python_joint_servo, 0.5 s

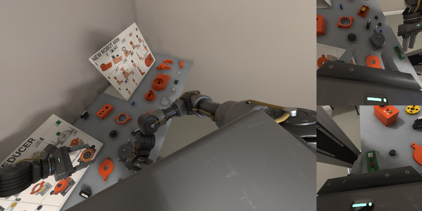R joints 47 14 -92 113 -57 -8 -143, 174 58 74, -55 52 -66, 69 72 0, 36. L joints 16 60 -33 130 -54 -5 -127, 360 198 160, 16 -75 -64, -98 -21 0, 74. Torso joints 779. Base. Camera 115 -32 713, 51 -25 -82, -44 -90 0
right.servo_j([0.824, 0.250, -1.604, 1.965, -1.001, -0.131, -2.493])
right.gripper.move(0.036)
left.servo_j([0.278, 1.045, -0.578, 2.273, -0.940, -0.084, -2.218])
left.gripper.move(0.074)
torso.move(0.779)
base.move(0.000, 0.000, 0.000)

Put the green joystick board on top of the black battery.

right.servo_j([0.738, 0.209, -1.652, 1.843, -0.940, -0.174, -2.608])
